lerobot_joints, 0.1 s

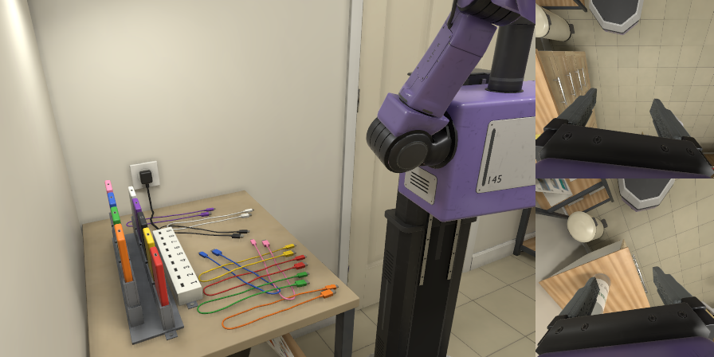R joints 164 -16 -18 97 46 -87 5, 489 -279 1099, -1 0 -100, 0 100 0, 94. L joints 152 26 42 89 -5 -104 70, 498 170 1136, 0 0 -100, 0 100 0, 94. Torso joints 706. Base. Camera 722 -668 1343, -90 22 -37, 25 97 -3
{"right_j1.pos": 163.8, "right_j2.pos": -16.4, "right_j3.pos": -18.4, "right_j4.pos": 97.4, "right_j5.pos": 46.4, "right_j6.pos": -86.5, "right_j7.pos": 4.6, "right_grip.pos": 100, "left_j1.pos": 152.0, "left_j2.pos": 26.4, "left_j3.pos": 42.5, "left_j4.pos": 89.4, "left_j5.pos": -5.0, "left_j6.pos": -103.7, "left_j7.pos": 69.5, "left_grip.pos": 100, "t1.pos": 705.9, "forward.pos": 0.0, "left.pos": 0.0, "turn_left.pos": 0.0}

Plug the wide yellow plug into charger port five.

{"right_j1.pos": 163.4, "right_j2.pos": -16.3, "right_j3.pos": -18.4, "right_j4.pos": 97.1, "right_j5.pos": 46.4, "right_j6.pos": -86.5, "right_j7.pos": 4.6, "right_grip.pos": 100, "left_j1.pos": 151.6, "left_j2.pos": 26.1, "left_j3.pos": 42.5, "left_j4.pos": 89.0, "left_j5.pos": -5.0, "left_j6.pos": -103.7, "left_j7.pos": 69.4, "left_grip.pos": 100, "t1.pos": 705.9, "forward.pos": -0.9, "left.pos": 0.0, "turn_left.pos": -0.8}
